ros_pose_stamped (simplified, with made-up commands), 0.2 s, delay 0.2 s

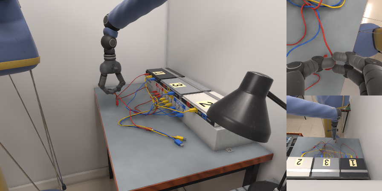R 466 -232 101, 0 0 -100, -93 35 0, 0, tips 0 -10 159, 15 6 160, -15 6 160. Camera -112 -1038 464, 66 66 -36, 70 -71 -1
pose: {position: {x: 0.4665, y: -0.2322, z: 0.1011}, orientation: {x: 0.568, y: -0.823, z: -0.002, w: 0.001}}
gripper: {position: 0.0000}
thumb: {thumb_x: 0.0000, thumb_y: -0.0104, thumb_z: 0.1590}
index: {index_x: 0.0152, index_y: 0.0056, index_z: 0.1600}
middle: {middle_x: -0.0152, middle_y: 0.0055, middle_z: 0.1603}

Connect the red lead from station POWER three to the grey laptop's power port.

pose: {position: {x: 0.4679, y: -0.2232, z: 0.0676}, orientation: {x: 0.557, y: -0.831, z: -0.003, w: -0.003}}
thumb: {thumb_x: 0.0000, thumb_y: -0.0019, thumb_z: 0.1538}
index: {index_x: 0.0152, index_y: -0.0003, index_z: 0.1568}
middle: {middle_x: -0.0152, middle_y: -0.0005, middle_z: 0.1564}
